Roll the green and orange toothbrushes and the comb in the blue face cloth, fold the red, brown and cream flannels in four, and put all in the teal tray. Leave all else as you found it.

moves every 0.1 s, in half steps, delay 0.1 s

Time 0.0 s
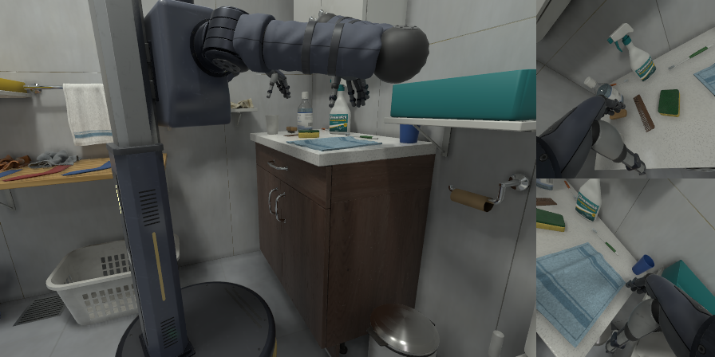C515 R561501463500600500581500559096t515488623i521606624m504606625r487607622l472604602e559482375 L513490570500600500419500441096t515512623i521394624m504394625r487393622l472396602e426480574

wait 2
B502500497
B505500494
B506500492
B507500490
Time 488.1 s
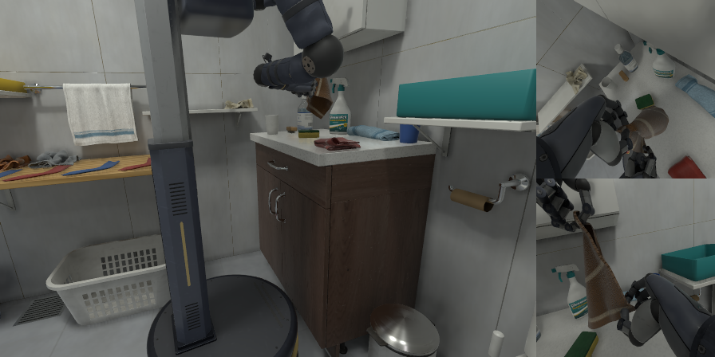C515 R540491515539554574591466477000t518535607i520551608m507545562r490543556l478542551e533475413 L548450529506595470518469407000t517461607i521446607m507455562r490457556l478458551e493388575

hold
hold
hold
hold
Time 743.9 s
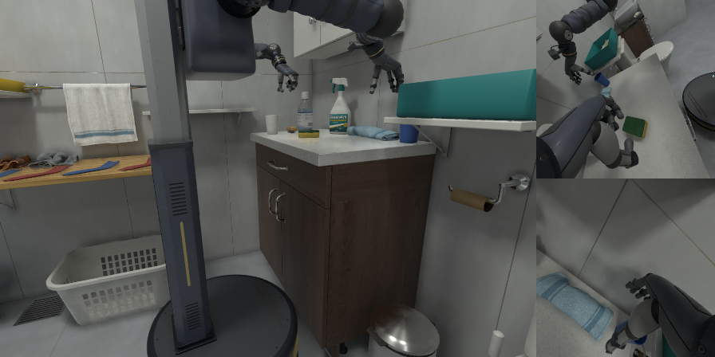C515 R614490517505600502593495537096t515488623i521603625m504604626r488598623l472598606e571452428 L522487568500600500438500578024t517480606i516425608m506457574r490460566l478461559e431434589

Rl500506497
Rr500506499
hold
hold
R500506500e500502500 L500506500e500506500
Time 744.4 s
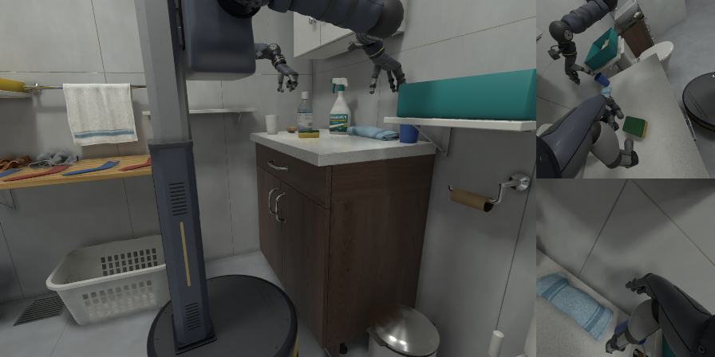C515 R614490517505600502593495537096t515488623i521604625m504606625r488607622l472604603e571452428 L522487568500600500438500578024t517480606i516425608m506457574r490460566l478461559e431434589

R500520500e500516500 L500520500e500520500
R500536500e500532500 L500538500e500532500
R500550500e500544500 L500548500e500538500
R500548500e500546500 L500546500e500542500
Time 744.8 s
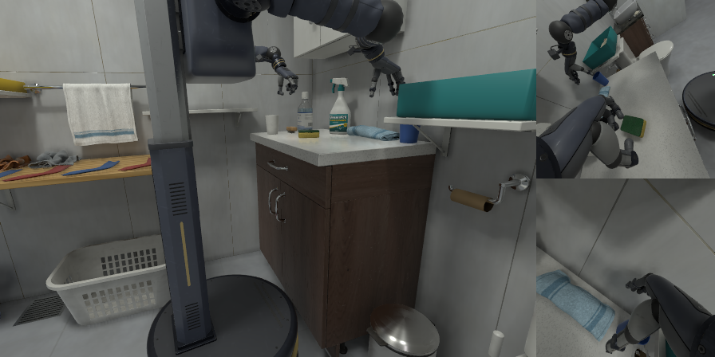C515 R614497517505600502593495537096t515488623i521604625m504606625r488607622l472604602e571458428 L522495568500600500438500578024t517480606i516425608m506457574r490460566l478461559e431440589

R500542500e500544500 L501542498e500544500
R498540499e500542500 L498542499e500544500
R498534499e500538500 L500536500e500540500
R500522500e502528501 L500520500e500532500
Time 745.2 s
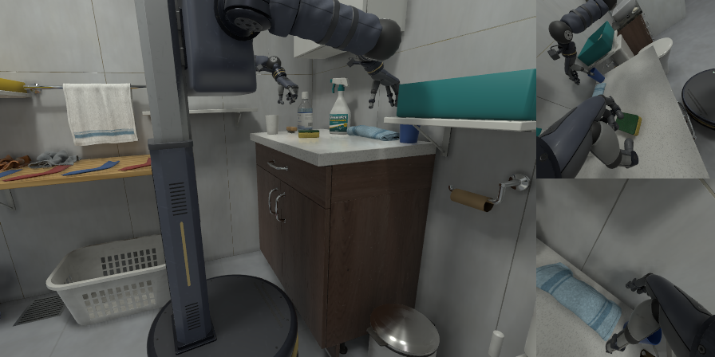C515 R613506517505600502593495537096t515488623i521604625m504606625r488607622l472604602e571468428 L522503568500600500438500578024t517480606i516425608m506457574r490460566l478461559e431450589

hold
hold
R498498499
L498502499
